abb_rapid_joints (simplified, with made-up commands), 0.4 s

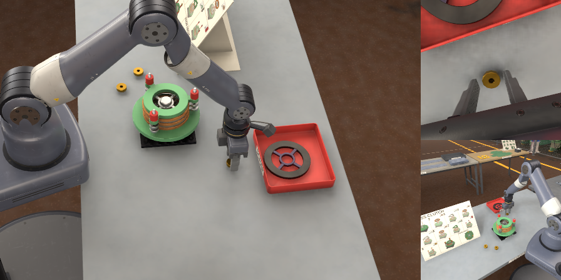R joints 20 57 81 0 42 -2, 524 -167 824, 0 0 -100, -30 -95 0, 42. Torso joints 541. Base. Camera -95 -1137 2277, 31 56 -77, 90 -44 5
MoveAbsJ [19.8,57.4,80.7,-0.2,41.8,-2.2], v10, fine, tool0;
g_MoveTo 41.7;
Set_torso [541.3];
Set_base [0.0,0.0,0.0];

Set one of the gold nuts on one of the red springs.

MoveAbsJ [19.7,58.4,80.7,-0.2,40.7,-2.1], v30, fine, tool0;
Set_base [-0.2,0.1,0.0];
